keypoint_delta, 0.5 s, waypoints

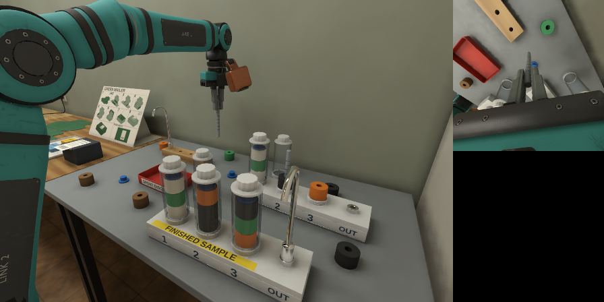R -33 151 816, 0 100 0, 86 0 52, 11. Camera 396, 0 37 93, 100 1 0

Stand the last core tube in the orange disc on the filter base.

R659492360509500507494499488
